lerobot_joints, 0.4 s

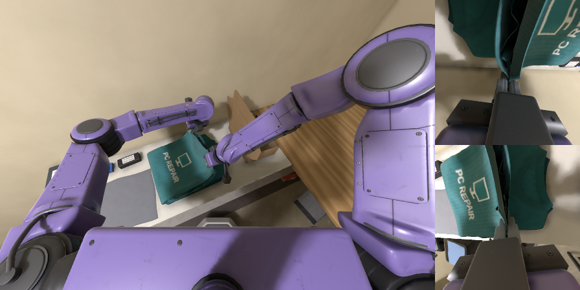R joints 130 2 39 121 -102 -17 104, 390 34 141, 19 37 -91, 44 -86 -26, 8. L joints 82 22 84 82 -79 -116 -54, 570 130 141, 20 37 -91, -45 86 26, 7. Torso joints 818. Base. Head 0 58. Camera 119 0 719, 53 0 -85, 0 -100 0
{"right_j1.pos": 129.7, "right_j2.pos": 2.1, "right_j3.pos": 38.9, "right_j4.pos": 121.1, "right_j5.pos": -101.5, "right_j6.pos": -16.6, "right_j7.pos": 104.1, "right_grip.pos": 9, "left_j1.pos": 81.7, "left_j2.pos": 22.0, "left_j3.pos": 84.3, "left_j4.pos": 82.5, "left_j5.pos": -78.5, "left_j6.pos": -116.0, "left_j7.pos": -54.1, "left_grip.pos": 8, "t1.pos": 817.8, "forward.pos": 0.0, "left.pos": 0.0, "turn_left.pos": 0.0, "pan.pos": 0.1, "tilt.pos": 57.9}

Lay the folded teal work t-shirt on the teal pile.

{"right_j1.pos": 127.9, "right_j2.pos": 3.4, "right_j3.pos": 38.0, "right_j4.pos": 120.6, "right_j5.pos": -103.7, "right_j6.pos": -16.2, "right_j7.pos": 104.0, "right_grip.pos": 8, "left_j1.pos": 81.1, "left_j2.pos": 19.8, "left_j3.pos": 83.7, "left_j4.pos": 79.7, "left_j5.pos": -78.8, "left_j6.pos": -115.8, "left_j7.pos": -55.0, "left_grip.pos": 5, "t1.pos": 817.8, "forward.pos": 0.1, "left.pos": 0.0, "turn_left.pos": 0.0, "pan.pos": 0.1, "tilt.pos": 57.9}
